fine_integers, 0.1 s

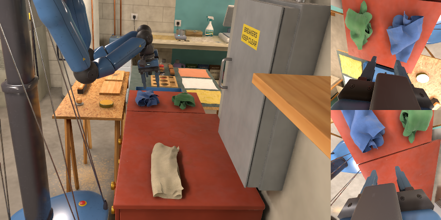R 460 72 1063, 18 0 -98, 98 -7 18, 53. L 470 271 1060, 24 0 -97, -97 1 -24, 52. Base. Camera 418 -1291 1530, 8 91 -40, 100 -6 6
45956,7248,106297,22029,20512,2004,5250,46989,27136,106039,-20872,20994,-2565,5246,0,0,0

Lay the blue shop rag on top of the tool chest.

46145,10077,106269,21651,21222,1623,5250,46703,28135,106213,-20799,21061,-2560,5246,-2,9,0
